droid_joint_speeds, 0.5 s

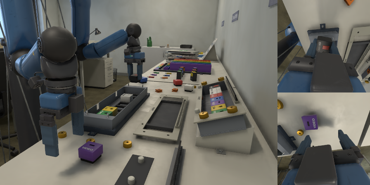R joints 34 0 110 0 -110 -34, 370 -410 867, 0 0 -100, 0 -100 0, 94. L joints -2 -12 129 -1 -114 76, 350 210 902, 4 1 -100, 96 -26 4, 44. Torso joints 713. Base. Camera 664 -804 1118, -27 92 -27, 96 28 2

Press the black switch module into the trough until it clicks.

[0.00, 0.00, 0.00, 0.00, 0.00, 0.00, 0.00, -0.28, 0.08, -0.20, 0.00, 0.02, 0.74, 0.64, 0.000, 0.000, 0.000, 0.000]
